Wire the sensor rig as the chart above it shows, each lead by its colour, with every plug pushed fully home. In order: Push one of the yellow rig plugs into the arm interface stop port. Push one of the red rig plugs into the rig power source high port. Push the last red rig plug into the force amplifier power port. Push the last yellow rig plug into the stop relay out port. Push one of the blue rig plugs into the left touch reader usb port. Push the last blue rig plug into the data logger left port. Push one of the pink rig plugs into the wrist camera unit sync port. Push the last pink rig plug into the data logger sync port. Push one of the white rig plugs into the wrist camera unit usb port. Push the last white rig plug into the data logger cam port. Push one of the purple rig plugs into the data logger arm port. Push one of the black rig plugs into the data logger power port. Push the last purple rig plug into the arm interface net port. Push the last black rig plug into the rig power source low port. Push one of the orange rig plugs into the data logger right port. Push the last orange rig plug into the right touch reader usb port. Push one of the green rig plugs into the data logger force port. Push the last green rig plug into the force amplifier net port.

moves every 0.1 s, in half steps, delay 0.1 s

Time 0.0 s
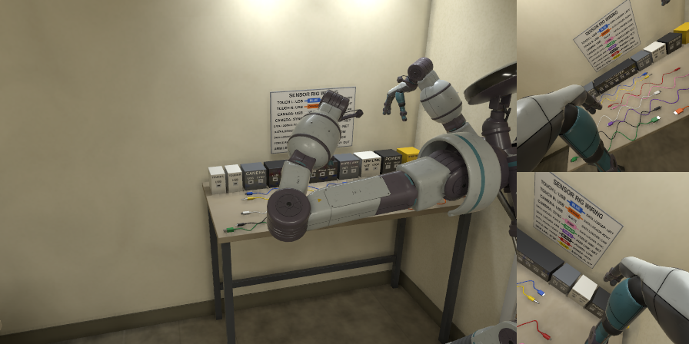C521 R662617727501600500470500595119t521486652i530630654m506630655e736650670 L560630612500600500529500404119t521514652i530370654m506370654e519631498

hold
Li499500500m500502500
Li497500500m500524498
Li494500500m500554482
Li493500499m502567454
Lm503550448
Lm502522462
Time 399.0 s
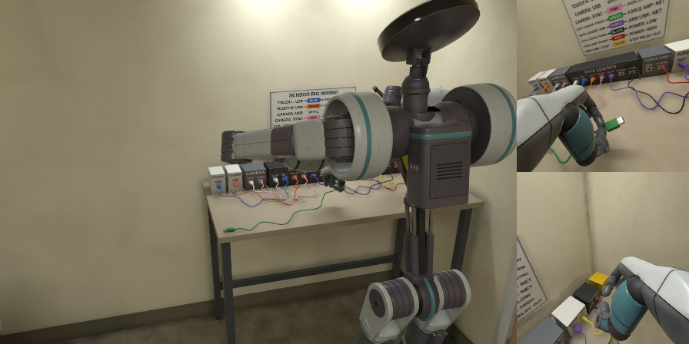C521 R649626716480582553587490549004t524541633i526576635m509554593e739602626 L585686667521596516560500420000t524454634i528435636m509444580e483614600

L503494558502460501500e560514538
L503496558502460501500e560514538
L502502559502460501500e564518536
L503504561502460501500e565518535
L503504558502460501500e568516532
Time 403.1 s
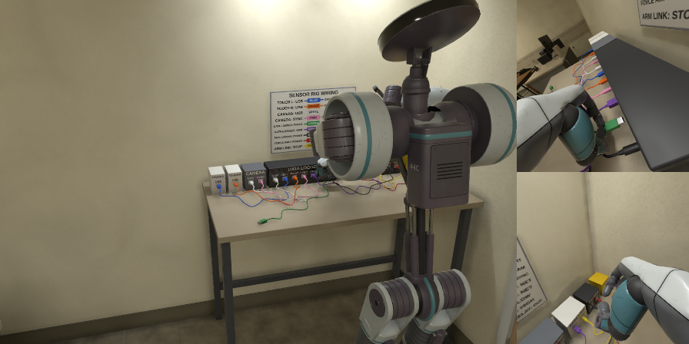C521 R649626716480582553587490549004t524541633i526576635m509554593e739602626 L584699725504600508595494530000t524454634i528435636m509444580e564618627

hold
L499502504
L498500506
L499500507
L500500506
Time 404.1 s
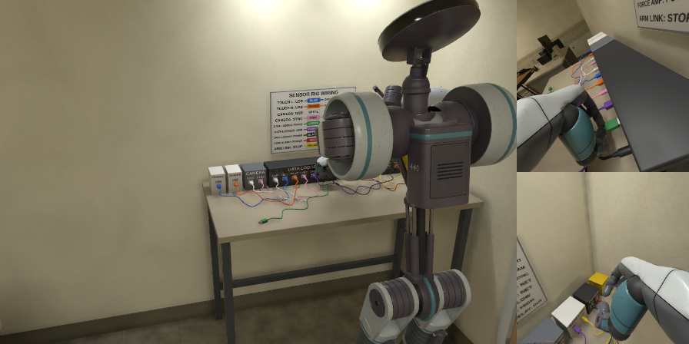C521 R649626716480582553587490549004t524541633i526576635m509554593e739602626 L584699727504600508595494530000t524454633i528435636m509444580e569617627

L500496503
L500494503503502503500
L499494504509504505500
L496500507512504508500
L497502510512504508500
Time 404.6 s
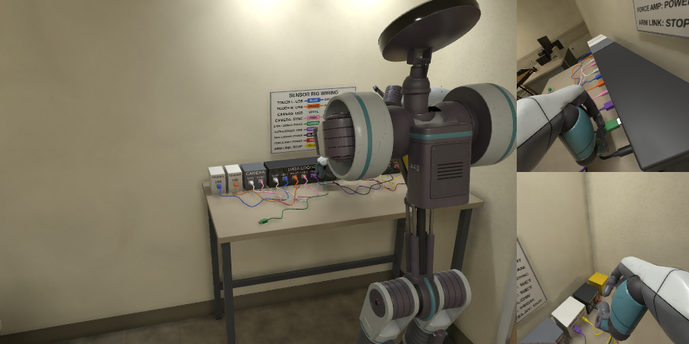C521 R650626716480582553587490549004t524541633i526576635m509554593e739602626 L584698728502599511596495528000t523454633i528435636m509444580e566617627

L498500511512506508500
L498500509510504506500
L497500510
L495500515
L497500516
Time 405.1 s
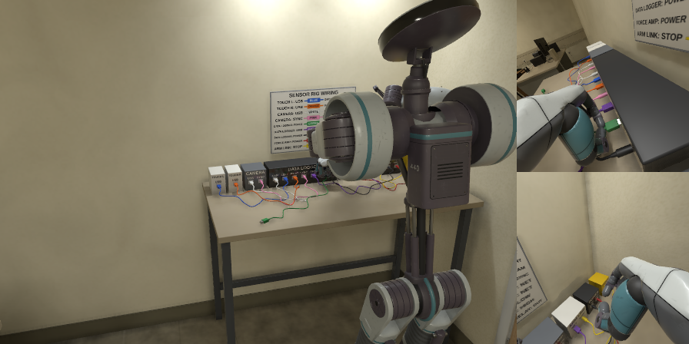C521 R649626715480582553587490549004t524541633i526576635m509554593e739602626 L583698729497598520597498525000t523453633i528435636m509444580e562619626

L497500513
L498500509
hold
L498500509
hold
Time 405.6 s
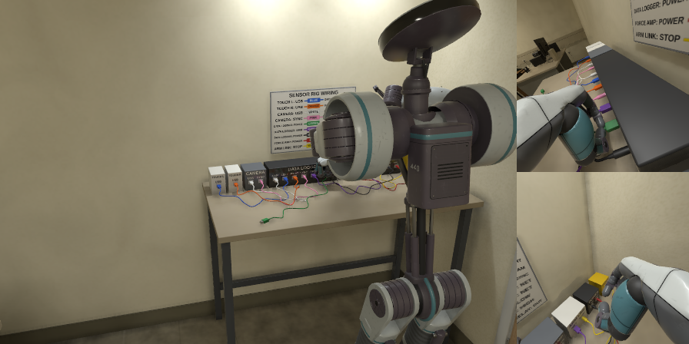C521 R650626715480582553587490549004t524541633i526576635m509554593e739602626 L583698730497598520597498525000t523453633i528435636m509444580e564619627

hold
Rt500498501i500502500 L498500506t503492496i502508495m500500499
Rt500495501i499504500 L499500502t502496497i501503496m500501502
Rt500495500 L498500499t502504500i499493499m500500507
L498500499t501510501i498487499m500501512
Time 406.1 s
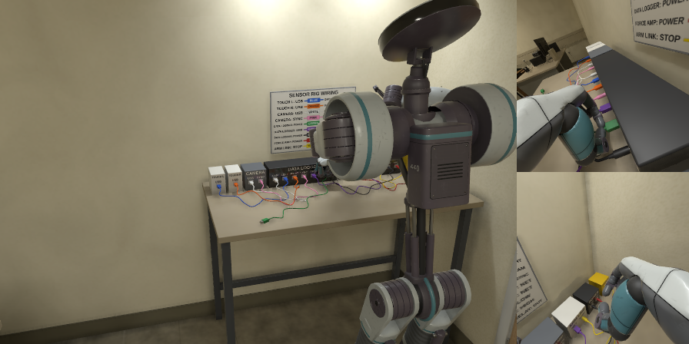C521 R649626715480582553587490549006t524539633i526578635m509554593e739602626 L583698730497598520597498525000t523453633i528434636m509444579e563619627

Ri500501500 L500500497t501511502i498486501m500502510
Lt500507500
Lm500500503
L500498500
L500494500
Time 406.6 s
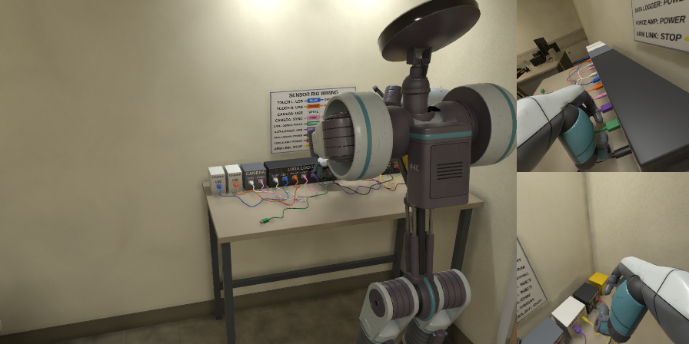C521 R649626716480582553587490549011t524536633i526580636m509554593e739602626 L583698730497598520597498525010t524463634i526420636m509447592e562619626

L500488500
L497474497
L494464492500502500500i500501500
L485462474500510500500e415488501
L478468455500518500500e382494493
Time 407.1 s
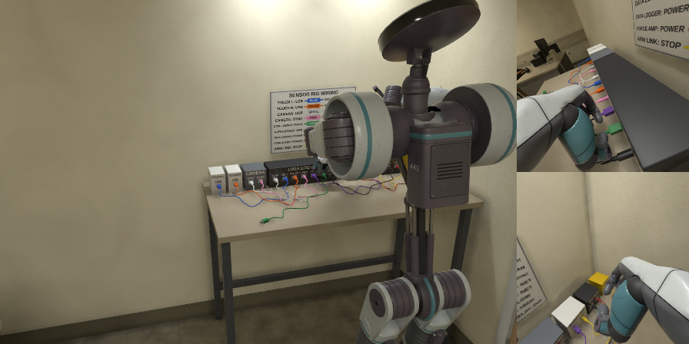C521 R650626716480582553587490549011t524536633i526580636m509554593e739602626 L583693729497598520597498524010t524464633i526420636m509446593e557618627

L462474440500526500500e357498482
L450478433500532500500e348496472
L437482441500536500500e351490464
L433486455498538499500e368486460
L430492471498538499500e383482458
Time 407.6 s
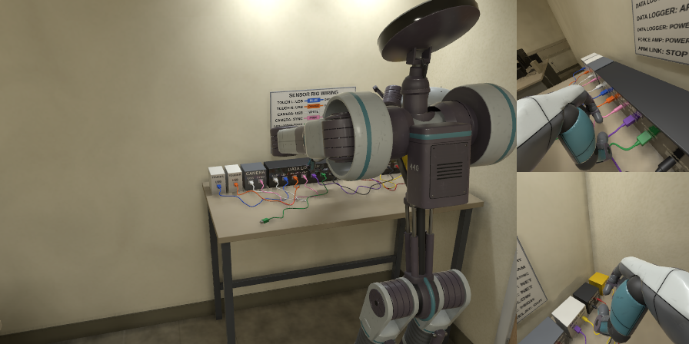C521 R649626716480582553587490549011t524536633i526580636m509554593e739602626 L573686715501597522600499501010t524464633i526421636m509446593e522616622

L429494478498538499500e392480454
L428494480498538499500e397478451
L426494481500538500500e399478445
L428492480501538498500e402476442
L429494476501538498500e404478436
